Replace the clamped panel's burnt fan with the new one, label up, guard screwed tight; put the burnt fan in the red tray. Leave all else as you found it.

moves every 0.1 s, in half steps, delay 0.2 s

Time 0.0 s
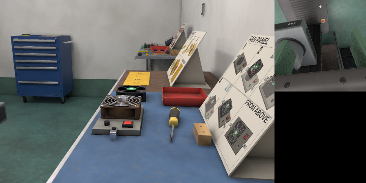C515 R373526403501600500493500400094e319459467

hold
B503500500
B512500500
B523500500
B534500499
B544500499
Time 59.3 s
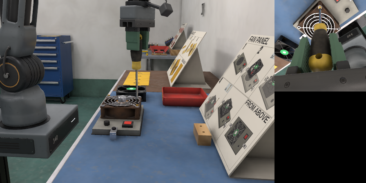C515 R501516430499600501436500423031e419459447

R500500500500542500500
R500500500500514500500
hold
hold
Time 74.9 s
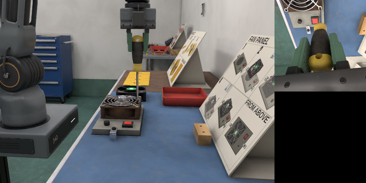C515 R501517431500600499599500512031e418459448

R500498500
R502496499501498502500
R499496498502508499500
R499498498502508499500
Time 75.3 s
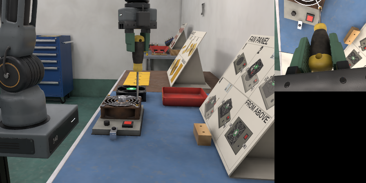C515 R501517431501600499591500541031e418459448

R500496500500506500500
hold
R500496500
R499496498
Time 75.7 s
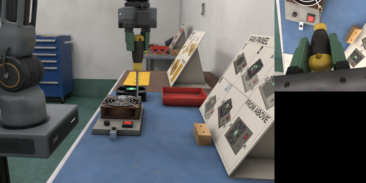C515 R501516431500600499593500536031e418459448

R500496500
hold
hold
hold
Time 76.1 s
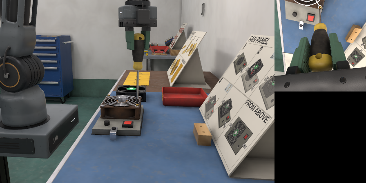C515 R501516431500600499593500536031e418459448

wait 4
R500500500500510500500
R500500500500542500500
R500500500500572500500
R500498500500584500500
R500498500500586500500
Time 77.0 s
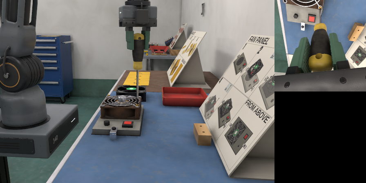C515 R501516431500600499597500523031e418459448

R500500500500586500500
R500500500500586500500
R500500500500586500500
R500500500500584500500
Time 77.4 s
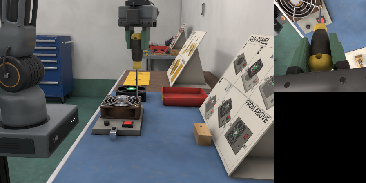C515 R501516431500600499592500461031e418459447

R498498501500586500500
R498498501500586500500
R500498500500584500500
R500500500500586500500
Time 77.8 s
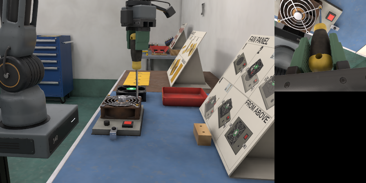C515 R501516431499600499550500413031e419459447

R500500500500586500500
R500500500500586500500
R501500502500586500500
R501500502500586500500
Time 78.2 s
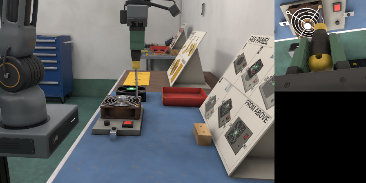C515 R501516430499600500489500401031e419459447

R503500501500584500500
R502500499500586500500
R502500499500586500500
R498500501499574498500
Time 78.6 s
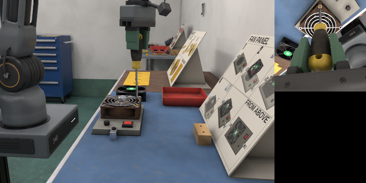C515 R501516430499600500432500427031e419459447

R498500501499544498500
hold
hold
hold
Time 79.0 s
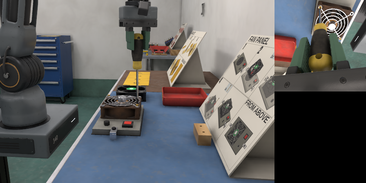C515 R501516431500600500405500470031e418459447

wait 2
R499502498
R499504498
R500506500
hold
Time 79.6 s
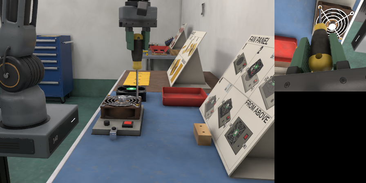C515 R501516430500600500405500470031e418459447

R500504500
R500506500
R498506501
hold
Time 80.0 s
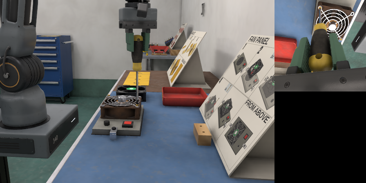C515 R501517430500600500405500470031e418459447

R500506500
hold
R500504500
hold
R500506500
hold
R500508500
R502508499501494502500
R502508499501474502500
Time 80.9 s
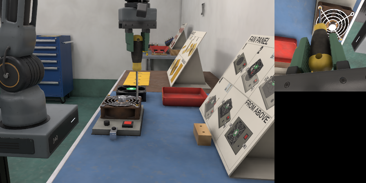C515 R500517430500600500405500470031e418459447

R502508499501456502500
R498506501500448500500
R498506501500446500500
R502508499501444502500
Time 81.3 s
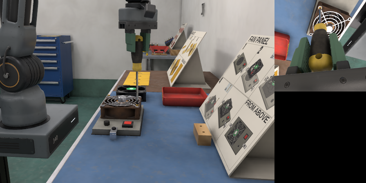C515 R501517430500600500413500450031e419459447

R502508499501446502500
R498508501500446500500
R498508501500444500500
R502508499501444502500
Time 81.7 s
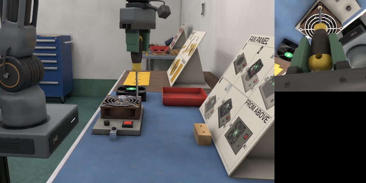C515 R501517430499600500440500420031e419459447

R501508497501446502500
R498508501500446500500
R500508500500446500500
R502508499501446502500
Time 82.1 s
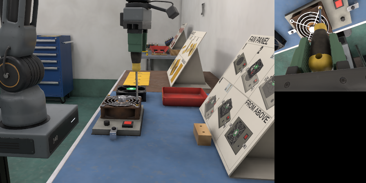C515 R501517430500600500476500403031e419459447

R502508499501446502500
R500508500500444500500
R500508500500444500500
R500508500500446500500
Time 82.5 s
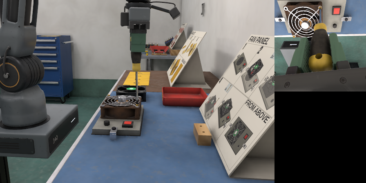C515 R501517430499600500516500401031e419459447

R500508500500446500500
R500508500500446500500
R502508499501446502500
R502508499501446502500
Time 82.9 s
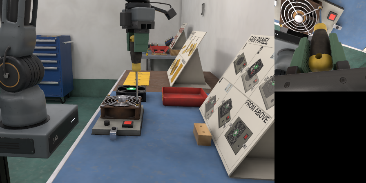C515 R501517431500600499553500415031e418459447

R500508500500444500500
R500508500500446500500
R500508500500446500500
R502508499501446502500
